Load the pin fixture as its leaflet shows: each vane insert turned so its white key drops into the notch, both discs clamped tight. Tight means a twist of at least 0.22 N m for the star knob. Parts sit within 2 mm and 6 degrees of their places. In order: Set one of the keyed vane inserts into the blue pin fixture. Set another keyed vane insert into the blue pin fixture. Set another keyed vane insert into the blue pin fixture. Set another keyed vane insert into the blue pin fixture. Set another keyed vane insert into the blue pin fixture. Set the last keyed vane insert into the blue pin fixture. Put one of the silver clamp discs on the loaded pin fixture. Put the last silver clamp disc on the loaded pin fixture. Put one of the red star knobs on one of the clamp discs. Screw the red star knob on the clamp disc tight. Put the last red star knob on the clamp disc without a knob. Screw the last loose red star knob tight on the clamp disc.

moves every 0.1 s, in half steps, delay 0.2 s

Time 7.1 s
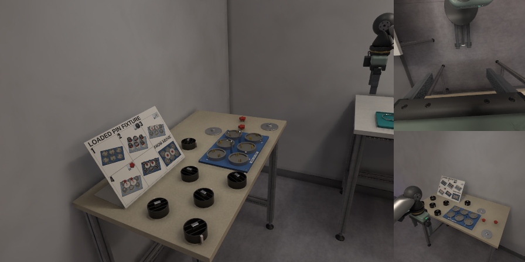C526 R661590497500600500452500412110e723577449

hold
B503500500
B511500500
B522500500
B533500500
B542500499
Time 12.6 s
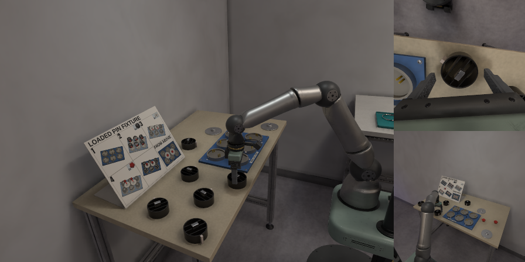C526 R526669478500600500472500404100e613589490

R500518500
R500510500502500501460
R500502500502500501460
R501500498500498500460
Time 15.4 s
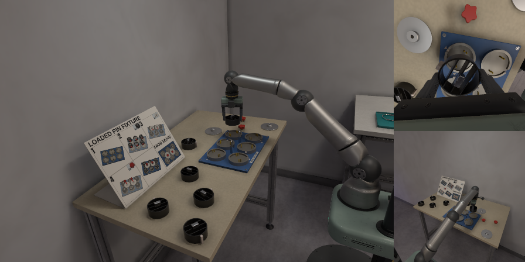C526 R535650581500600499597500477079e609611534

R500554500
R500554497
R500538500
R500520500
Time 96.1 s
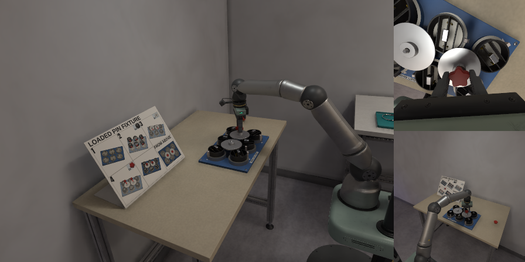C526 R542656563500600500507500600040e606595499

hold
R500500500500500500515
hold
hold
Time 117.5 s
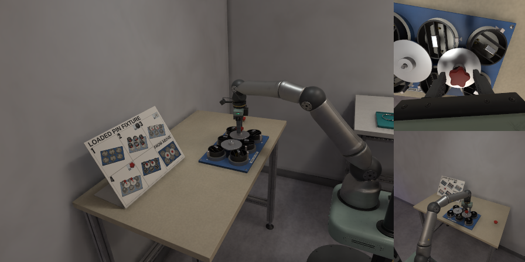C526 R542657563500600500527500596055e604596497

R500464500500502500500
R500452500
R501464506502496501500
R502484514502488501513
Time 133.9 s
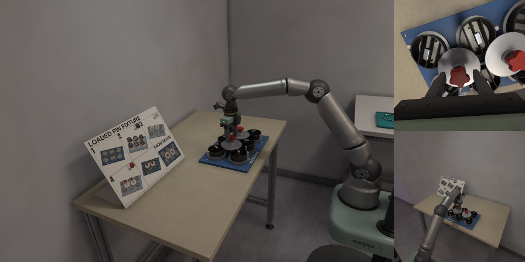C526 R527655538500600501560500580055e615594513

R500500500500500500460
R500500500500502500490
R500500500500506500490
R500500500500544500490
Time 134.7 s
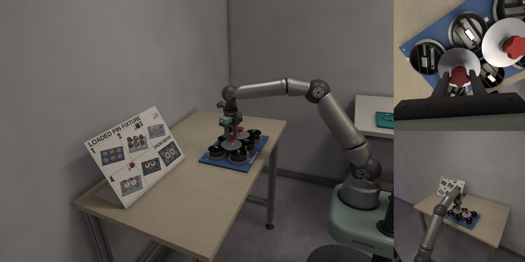C526 R528656537500600500586500550040e614594512

R498500499499612502500
R498500499499612502500
R498500499500612500500
R498500499500612500500
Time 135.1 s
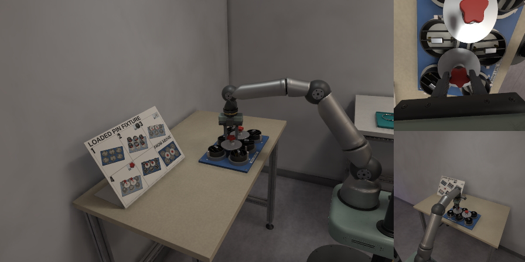C526 R528656537500600500594500466040e613593508

R497500500502612501500
R497500500502612501500
R497500500502612501500
R497500500502612501500
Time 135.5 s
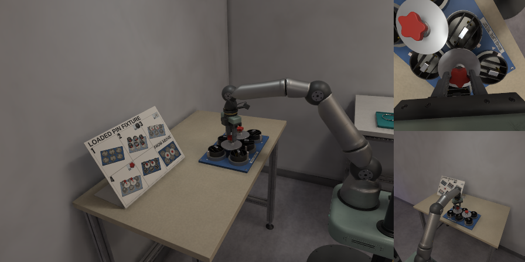C526 R528656537501600500535500406040e611593504

R497500500502612501500
R497500500502612501500
R497500500502612501500
R499500502500614500500
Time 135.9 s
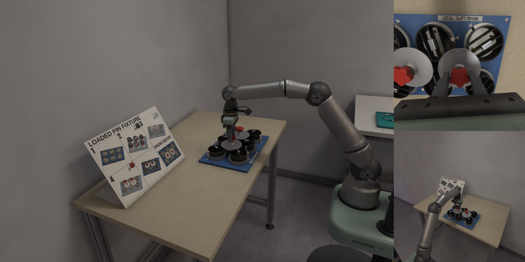C526 R528656537500600500451500413040e610593501

R499500502500612500500
R499500502502612501500
R499500502500612500500
R499500502500612500500
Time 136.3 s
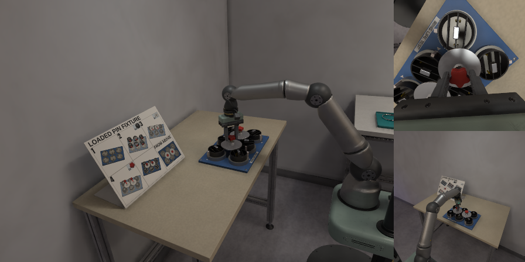C526 R528656537500600500402500481040e609593497

R499500502501612498500
R499500502500612500500
R499500502500612500500
R499500502501612498500
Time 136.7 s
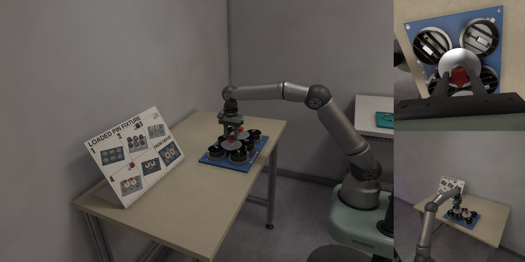C526 R528656537500600500422500563040e607593494

R499500502500608500500
R499500502500570500500
R500500500500524500500
hold
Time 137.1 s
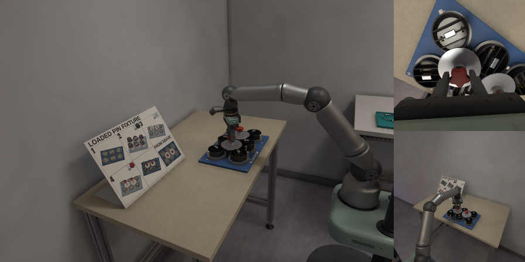C526 R527656537500600500492500600040e605594490

hold
R500500500500500500515
hold
hold
hold
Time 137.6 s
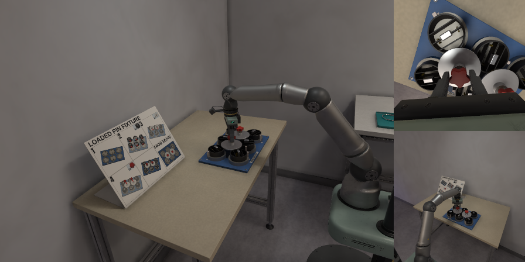C526 R527656537500600500497500600045e604594489

R500500500500478500500
R500500500500432500500
R502500501500400500500
R502500501500390500500
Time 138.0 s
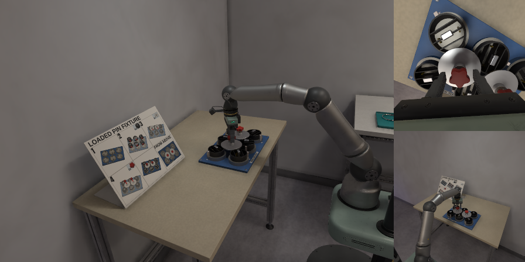C526 R527656537500600500490500599055e604594490

R500500500500388500500
R500500500500388500500
R499500502500388500500
R500500500500388500500
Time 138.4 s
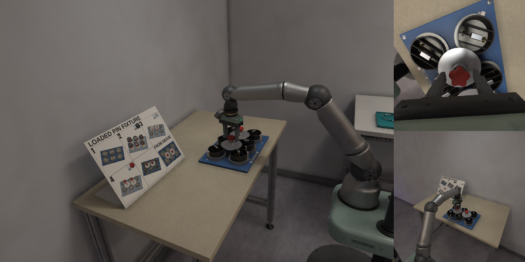C526 R528656537500600500420500560055e607593494

R500500500500388500500
R500500500500388500500
R500500500500388500500
R500500500500388500500
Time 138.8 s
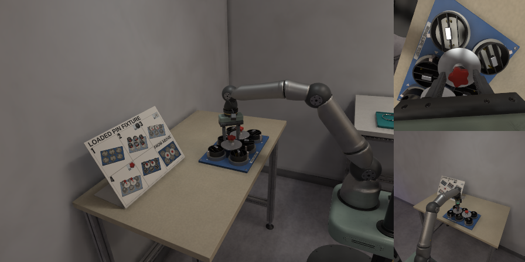C526 R528656537500600500402500478055e609593497

R500500500500388500500
R500500500500388500500
R500498500500388500500
R500500500500388500500e504500508
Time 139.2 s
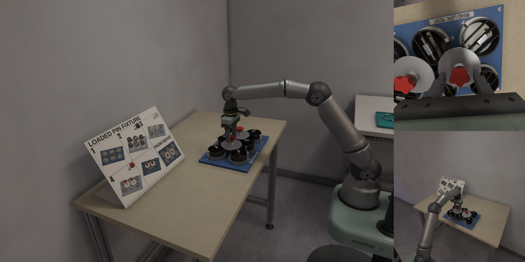C526 R527656537500600500454500411055e610592501

R500500500500388500500
R500500500500388500500
R500500500502388501500
R500500500502388501500
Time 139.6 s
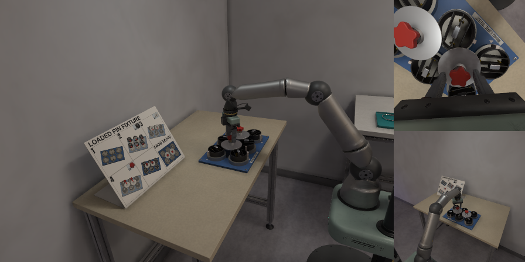C526 R527656537500600500538500408055e611593504

R500500500500388500500
R500502500500388500500
R500500500500388500500
R500500500500388500500
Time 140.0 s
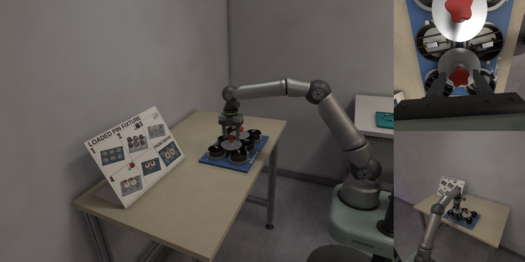C526 R527656537500600500595500470055e613593508

R500500500500388500500
R500500500500388500500
R500500500500410500500
R500500500500456500500
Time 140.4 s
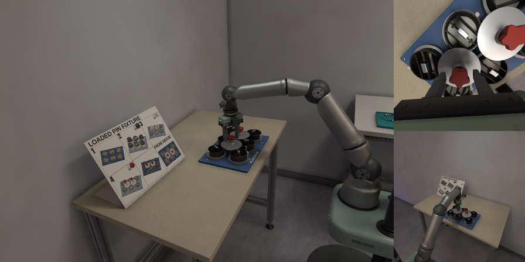C526 R528656537500600500585500553055e614594512

R500500500500488500460
R500500500500500500460
R500500500500502500460
hold
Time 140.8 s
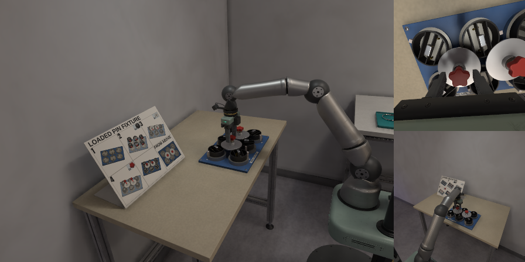C526 R527656537500600500555500583041e615594514

R500500500500522500500
R500500500500568500500
R500500500500600500500
R500500500500610500500
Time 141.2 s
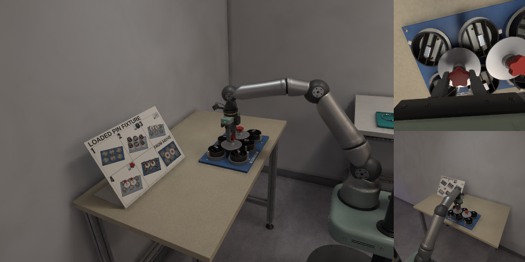C526 R527656537500600500561500579040e615594513

R500500500500612500500
R500500500500612500500
R498500499500612500500
R498500499500612500500
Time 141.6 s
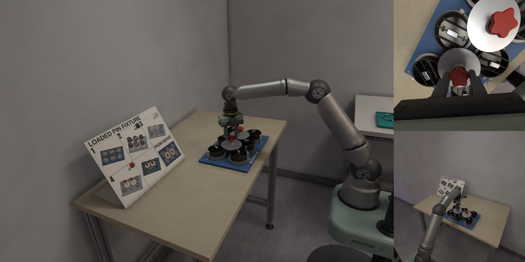C526 R528656537500600500600500509040e613593510

R498500499500612500500
R497500500500612500500
R497500500500614500500
R497500500500614500500
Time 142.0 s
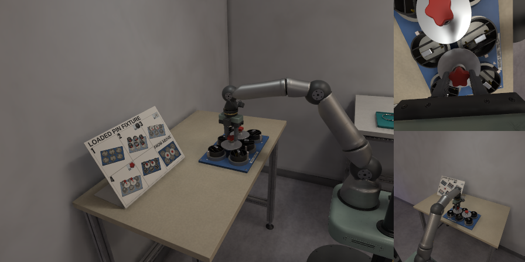C526 R528656537500600500571500430040e612593506

R497500500500612500500
R497500500500612500500
R497500500500612500500
R497500500500612500500
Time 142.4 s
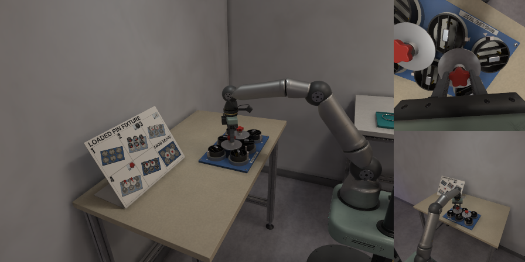C526 R528656537500600500492500400040e611592502

R499500502500612500500
R499500502500612500500
R499500502500612500500
R499500502500612500500
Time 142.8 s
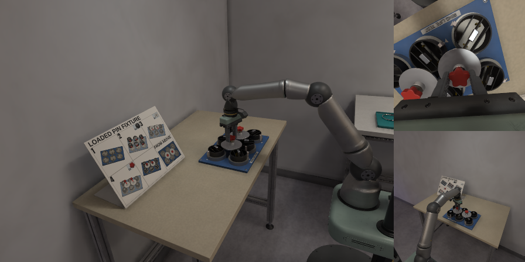C526 R528656537500600500419500442040e609592498

R499500502500612500500
R499500502500612500500
R499500502500612500500
R499500502500612500500
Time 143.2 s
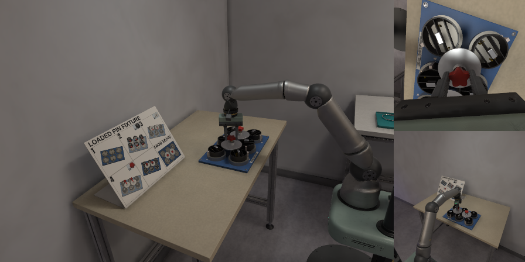C526 R528656537500600500403500525040e607593495

R500500503500612500500
R500500503500612500500
R500500500500590500500
R500500500500546500500
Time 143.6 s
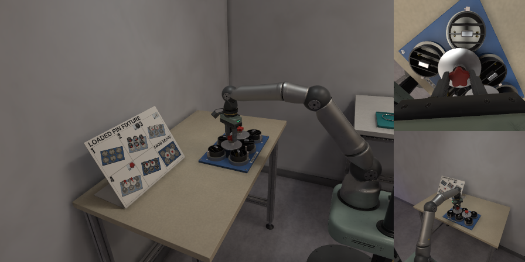C526 R527656537500600500456500590040e605594491

hold
hold
R500500500500500500515
hold
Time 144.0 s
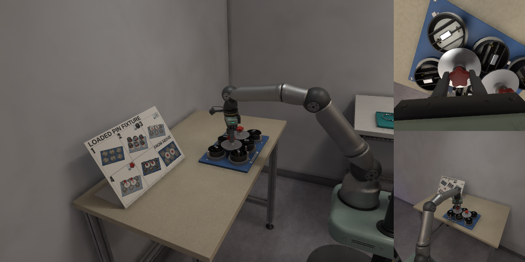C526 R527656537500600500497500600040e604594489

hold
hold
R500500500500494500500
R500500500500456500500
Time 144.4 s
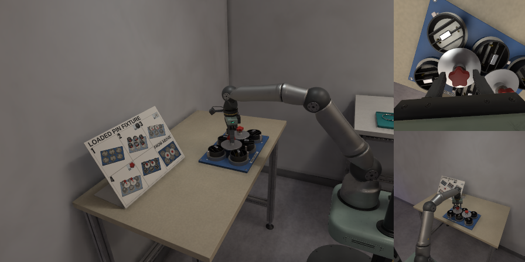C526 R527656537500600500497500600055e604594489

R500500500500412500500
R502500501500392500500
R500500500500388500500
R500500500500388500500
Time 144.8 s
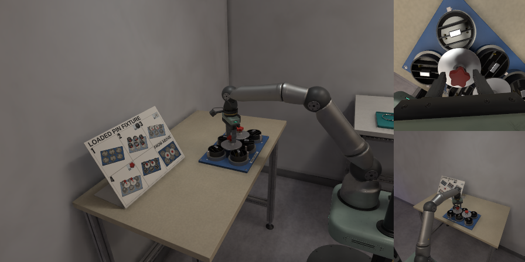C526 R527656537500600500463500593055e605594491

R500500500500388500500
R500500500500388500500
R500500500500388500500
R500500500500388500500
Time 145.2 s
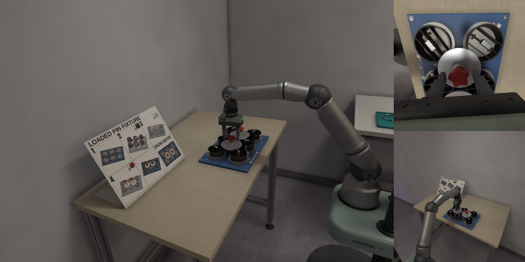C526 R527656537500600500405500531055e607593495

R500500500500388500500
R500500500500388500500
R502500501501388498500
R500500500501388498500
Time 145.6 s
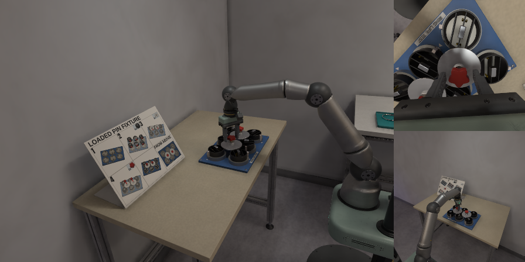C526 R527656537500600500415500448055e609592499

R500500500500388500500
R500500500500388500500
R500500500500388500500
R500500500500388500500
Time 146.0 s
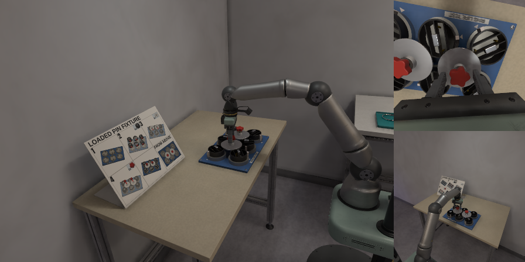C526 R527656537500600500485500401055e611592502

R502500501500388500500
R500500500500388500500
R500500500500388500500
R500500500500388500500e503502510
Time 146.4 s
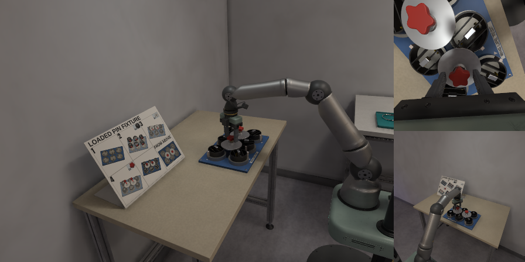C526 R528656537500600500566500425055e612593506

R498500499500388500500
R498500499500388500500
R500500503500388500500
R500500500502388501500
